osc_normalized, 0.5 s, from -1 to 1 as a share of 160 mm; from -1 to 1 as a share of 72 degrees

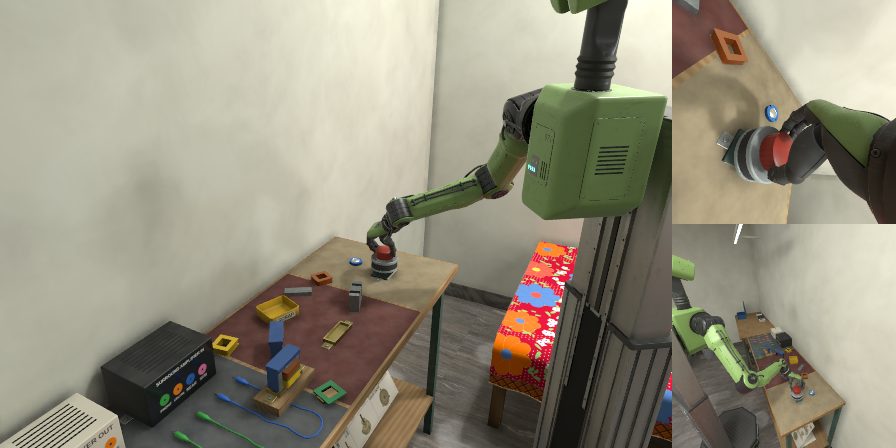R 318 -547 86, -34 -30 -89, 69 -72 -2, 52, tips 16 13 124, 24 80 125, 6 80 125, -10 44 56. Camera 623 892 816, -9 -91 -40, -99 11 -1

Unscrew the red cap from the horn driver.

[-0.011, 0.012, -0.001, -0.012, 0.009, 0.635, 0.24, -0.007, -0.011, 0.006, 0.000, 0.000, 0.000, 0.000, 0.000, 0.000, 0.000, 0.000, 0.000]
